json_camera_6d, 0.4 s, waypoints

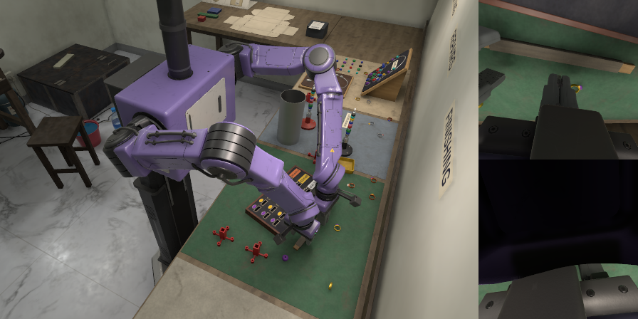R 200 240 1004, 17 55 82, 76 46 -47, 45. L 274 196 1038, 9 75 65, 65 -54 53, 5. Base. Camera 930, -1 -71 -70
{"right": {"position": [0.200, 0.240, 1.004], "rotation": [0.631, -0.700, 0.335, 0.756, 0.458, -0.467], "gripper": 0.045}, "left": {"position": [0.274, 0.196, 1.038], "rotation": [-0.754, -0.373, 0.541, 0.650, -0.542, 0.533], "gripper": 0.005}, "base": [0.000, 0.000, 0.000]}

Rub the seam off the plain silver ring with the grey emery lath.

{"right": {"position": [0.200, 0.250, 1.017], "rotation": [0.631, -0.700, 0.334, 0.756, 0.458, -0.468], "gripper": 0.045}, "left": {"position": [0.273, 0.207, 1.050], "rotation": [-0.749, -0.382, 0.541, 0.657, -0.534, 0.533], "gripper": 0.000}, "base": [0.000, 0.000, 0.000]}
